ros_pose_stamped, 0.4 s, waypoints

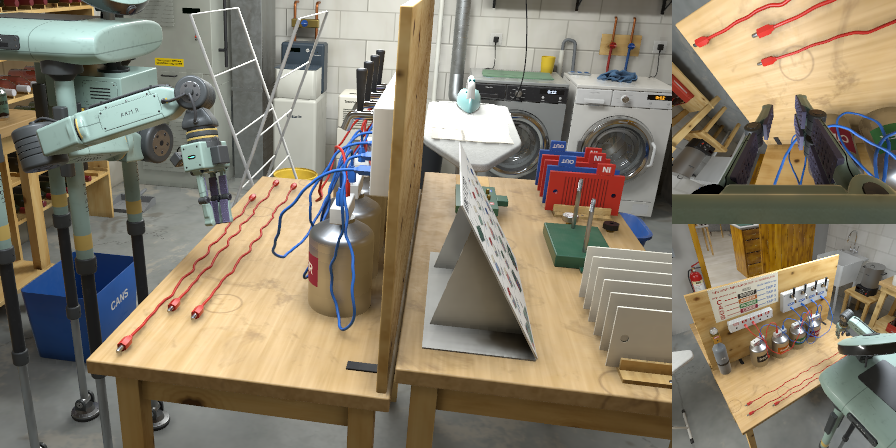R 561 -384 993, 23 -26 -94, 31 93 -18, 27. Base. Camera 1012 -1553 1458, -16 92 -36, 98 18 3
pose: {position: {x: 0.5613, y: -0.3843, z: 0.9927}, orientation: {x: 0.144, y: 0.973, z: -0.115, w: 0.138}}
gripper: {position: 0.0273}
base: {forward: 0.0000, left: 0.0000, turn_left: 0.000}

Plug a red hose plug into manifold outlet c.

pose: {position: {x: 0.5542, y: -0.4253, z: 0.9695}, orientation: {x: 0.420, y: 0.898, z: -0.071, w: 0.111}}
base: {forward: 0.0002, left: 0.0000, turn_left: 0.000}
